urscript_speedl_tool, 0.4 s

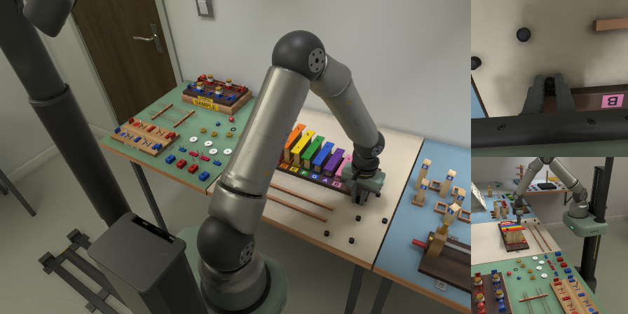R 283 794 671, 0 100 0, -82 0 57, 13. Base. Camera 810, -8 65 76, 99 12 0

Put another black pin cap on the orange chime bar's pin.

speedl(in_tool([-0.012, 0.022, -0.130, 0.00, 0.00, 0.00]), a=5)
rq_move(234)
set_base([0.000, 0.000, 0.000])
